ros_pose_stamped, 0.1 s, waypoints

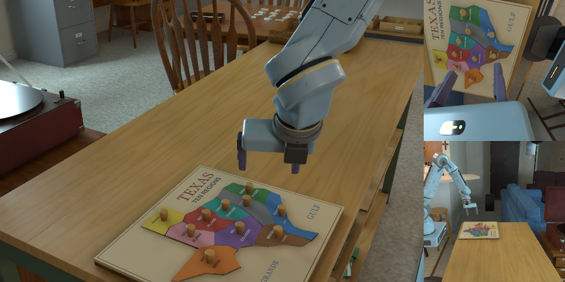R 396 109 165, 14 -35 -93, -93 -37 0, 72. Base. Camera 205 698 530, 44 -77 -47, -87 -49 0
pose: {position: {x: 0.3957, y: 0.1095, z: 0.1646}, orientation: {x: 0.814, y: -0.549, z: 0.160, w: 0.108}}
gripper: {position: 0.0718}
base: {forward: 0.0000, left: 0.0000, turn_left: 0.000}

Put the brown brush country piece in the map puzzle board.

finished: true
